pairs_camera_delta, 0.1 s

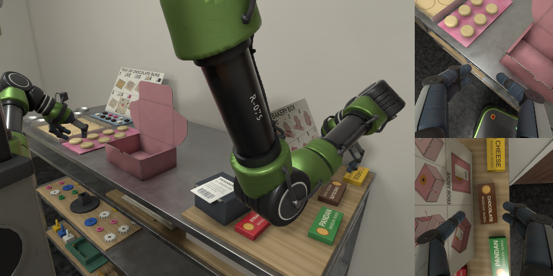R 372 68 781, 21 74 64, 81 24 -54, 67, tips 0 -43 146, 12 41 147, -12 41 147. L -455 -13 922, 3 52 85, 100 4 -6, 44, tips 0 31 145, 12 -30 146, -12 -29 146. Base. Camera 463, 2 -94 -35

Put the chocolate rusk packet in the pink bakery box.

R: position x=+8 y=+17 z=+3 rotation rx=-1.1 ry=+0.1 rz=+0.0 grip=+1 thumb thumb_x=+0 thumb_y=+0 thumb_z=+0 index index_x=+0 index_y=+0 index_z=+0 middle middle_x=+0 middle_y=+0 middle_z=+0 | L: position x=+0 y=+0 z=+0 grip=+1 thumb thumb_x=+0 thumb_y=+1 thumb_z=+0 index index_x=+0 index_y=+0 index_z=+0 middle middle_x=+0 middle_y=+0 middle_z=+0 | base forward=+0 left=+0 turn_left=+0.0
